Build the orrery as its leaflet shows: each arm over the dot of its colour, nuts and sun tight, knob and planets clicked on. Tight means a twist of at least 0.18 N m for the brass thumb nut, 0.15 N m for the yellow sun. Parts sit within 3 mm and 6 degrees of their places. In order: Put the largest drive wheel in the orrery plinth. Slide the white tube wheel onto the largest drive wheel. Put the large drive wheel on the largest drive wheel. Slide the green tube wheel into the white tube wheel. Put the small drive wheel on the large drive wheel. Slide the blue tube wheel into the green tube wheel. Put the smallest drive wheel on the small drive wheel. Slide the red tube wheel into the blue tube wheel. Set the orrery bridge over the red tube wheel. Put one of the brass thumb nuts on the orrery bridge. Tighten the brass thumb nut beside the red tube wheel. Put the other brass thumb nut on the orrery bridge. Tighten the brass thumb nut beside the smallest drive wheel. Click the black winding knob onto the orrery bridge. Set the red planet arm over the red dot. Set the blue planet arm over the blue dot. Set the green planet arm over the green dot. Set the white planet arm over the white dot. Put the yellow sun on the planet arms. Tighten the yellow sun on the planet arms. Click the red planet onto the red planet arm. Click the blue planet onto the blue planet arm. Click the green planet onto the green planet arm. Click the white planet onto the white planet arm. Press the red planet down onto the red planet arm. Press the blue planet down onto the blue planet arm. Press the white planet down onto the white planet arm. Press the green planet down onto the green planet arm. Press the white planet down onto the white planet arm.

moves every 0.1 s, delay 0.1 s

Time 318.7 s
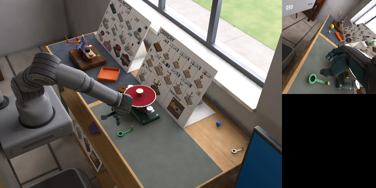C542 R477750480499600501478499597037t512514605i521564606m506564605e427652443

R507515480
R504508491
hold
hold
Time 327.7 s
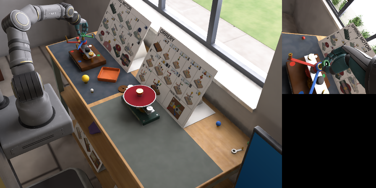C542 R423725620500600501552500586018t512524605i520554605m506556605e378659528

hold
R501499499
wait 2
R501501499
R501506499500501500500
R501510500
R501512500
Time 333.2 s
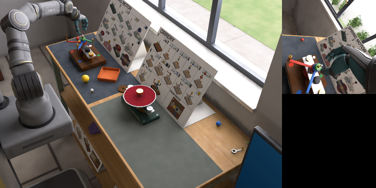C542 R423720619500600500552500586032t513517605i520561606m506562605e378658526

B503459500
B504450500
B505442500
B506436500
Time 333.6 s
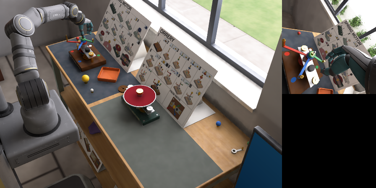C542 R432719607500600500552500585032t513517605i520561606m506562605e387658513

B506431500
B506427501
B507425501
B507426500
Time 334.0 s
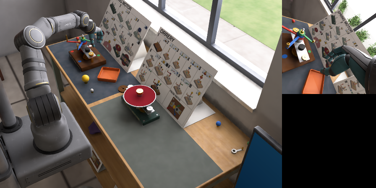C542 R448719585500600500552500586032t513517605i520561606m506562605e403658491

B506428500
B506432500
B505437500
B505444500
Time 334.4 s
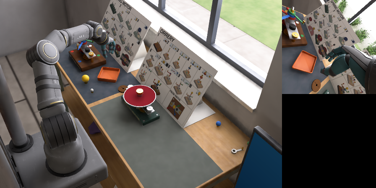C542 R465719561500600500552500586032t513517605i520561606m506562605e420658468

B504452500
B504462500
B502472500
B501483500
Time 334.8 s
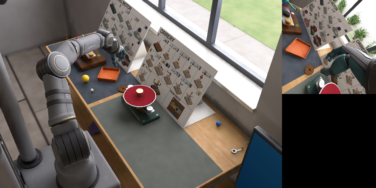C542 R477719545500600500552500586032t513517605i520561606m506562605e431658452

hold
hold
hold
hold
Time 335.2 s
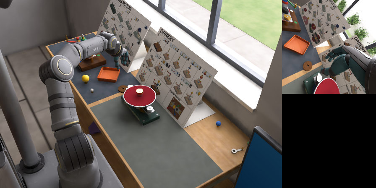C542 R479719541500600500552500586032t513517605i520561606m506562605e434658448

hold
R507500491500503500500
R513502483500507500500
R524505469501512501500
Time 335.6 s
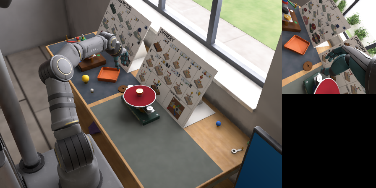C542 R479720541500600500552500585032t513517605i520561606m506562605e434658448

R532507460501517501500
R540510452501520501500
R543512448501522501500
R546513447501523501500
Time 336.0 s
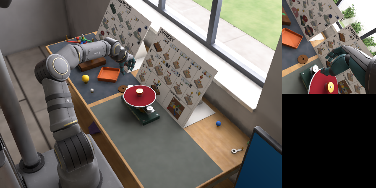C542 R488722530499600501565499576032t513517605i520561606m506562605e432655445

R547513447500523501500
R548513448500523500500
R549513449500523500500
R550513450501523500500
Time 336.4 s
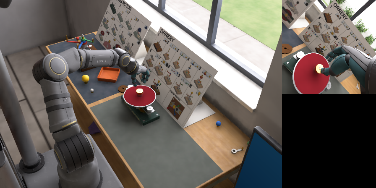C542 R502726514499600503582500558032t513517605i520561606m506562605e431653443

R551513452501524500500
R552513452501524500500
R553514453501524500500
R554514454501523500500
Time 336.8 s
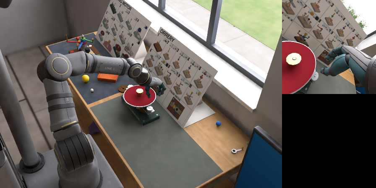C542 R518730499499600504594499535032t513517605i520561606m506562605e434654445

R555514455501523500500
R555514457501523500500
R555514458501523499500
R556515459501523499500
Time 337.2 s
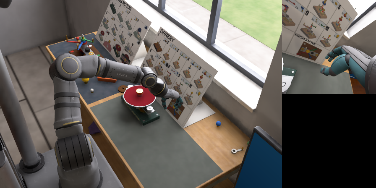C542 R535735484500600505600499510032t513517605i520561606m506562605e442658450

R557515460501523499500
R558515461501523499500
R559514461501523499500
R559514463501523499500
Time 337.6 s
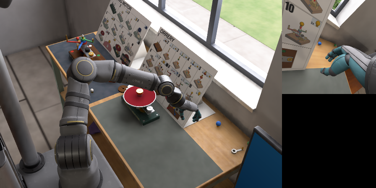C542 R553740472502600506599499484032t513517605i520561606m506562605e454666456

R560514464501523499500
R561515466502523499500
R561515467502523499500e558536488
R560515468501522499500e560532479
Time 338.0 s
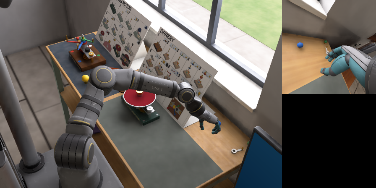C542 R572744461504600506591499459032t513517605i520561606m506562605e470678458

R557514471501521498500e560527471
R548512476501518498500
R538510482501514498500
R523506489
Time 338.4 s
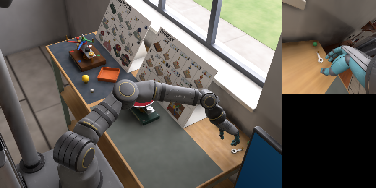C542 R589748452506600506581499441032t513517605i520561606m506562605e489688450

hold
R504500498
hold
hold
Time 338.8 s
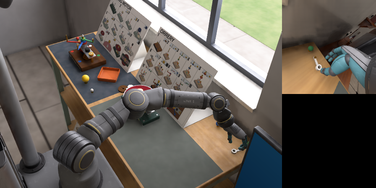C542 R597751449508600506575498434032t513517605i520561606m506562605e496692445

hold
R500503500
R501506500
hold
R501504499
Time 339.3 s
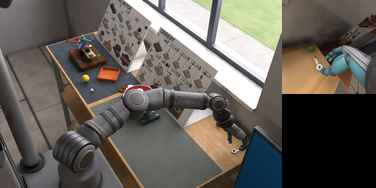C542 R597752449508600506575498434032t513517605i520561606m506562605e496693445

hold
hold
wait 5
R500505500
R501512501e504502496
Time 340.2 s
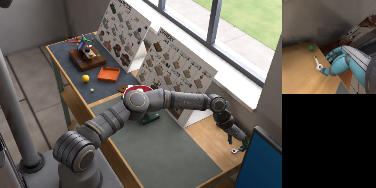C542 R597752449508600506575498434032t513517605i520561606m506562605e496693445

R501518501e507502494
R501520501e506501493
R500519500e506502494
R500516500e505503495
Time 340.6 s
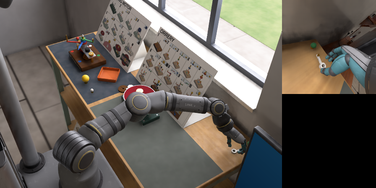C542 R597758449508600506575498434032t513517605i520561606m506562605e497694443

R500511500
hold
hold
R500500499
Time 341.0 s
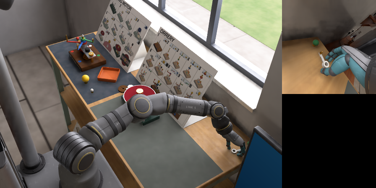C542 R597761449508599506575498434032t513517605i520561606m506562605e499695442

hold
Rt500507500i500494500m499495500
hold
Rt500507500i500494500m500495500
Rt500506500i500493500m500495500
Rt500506499i500494499m500495500
